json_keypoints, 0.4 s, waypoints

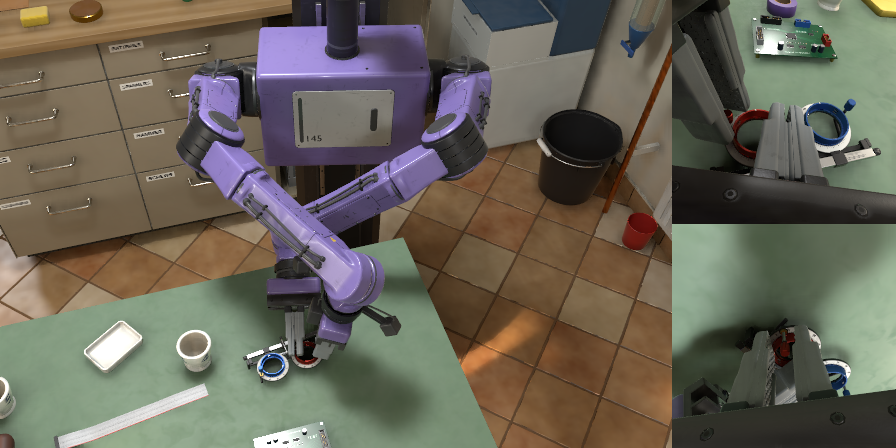R 570 -49 46, -3 -24 -97, 99 -17 1, 20. L 571 -98 38, 91 2 -41, 2 -100 1, 3. Base. Camera 1233 -44 1129, -66 2 -75, 3 100 0
{"right": {"points": [573.3, -20.6, 162.2, 549.9, -45.7, 45.5, 589.4, -52.4, 45.9]}, "left": {"points": [461.3, -100.0, 87.0, 571.1, -109.3, 38.0, 570.6, -86.4, 37.9]}, "base": [0.0, 0.0, 0.000]}

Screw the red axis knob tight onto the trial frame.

{"right": {"points": [568.1, -54.4, 167.2, 548.9, -57.7, 47.2, 588.5, -51.7, 47.3]}, "left": {"points": [461.6, -100.1, 86.5, 571.4, -108.0, 37.5, 570.9, -87.8, 37.4]}, "base": [0.1, 0.0, 0.000]}
